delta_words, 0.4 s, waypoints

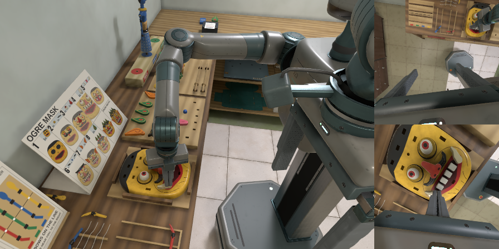R -53 756 508, -1 100 -1, 97 1 23, 2. L 170 327 189, 0 100 0, -11 0 99, 128. Base. Camera 795, 1 68 73, 100 -2 0

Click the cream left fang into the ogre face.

R right 2 up 26 away 26 ccw 11 tipright 1 open 4 L left 3 down 1 near 1 tipaway 0 B500500500
